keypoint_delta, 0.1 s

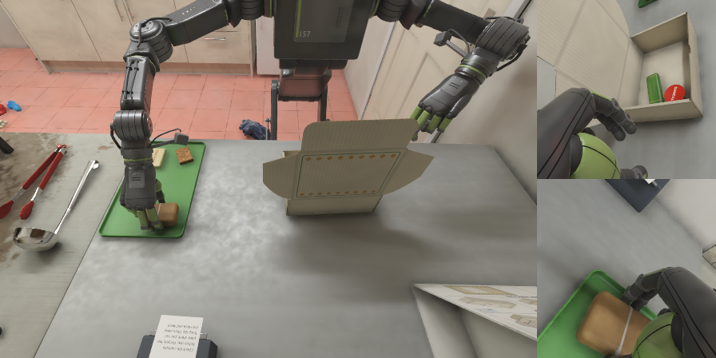R -273 561 346, 0 100 -1, 7 -1 -100, 54, tips 15 12 125, 24 81 125, 6 81 125, -10 40 63, -21 40 56. L 373 414 495, -1 100 -3, 83 2 56, 36, tips 15 -21 125, 24 -72 125, 6 -72 125, -10 -40 66, -21 -39 59. Base. Camera 588, 0 77 63, 100 -1 0

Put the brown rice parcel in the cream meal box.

R500500500501500485499500515t501509499i499495499m500495499r500500498l500500498 L500500500496500497503500502t500500500i500500500m500500500r500500500l500500500 B500500500
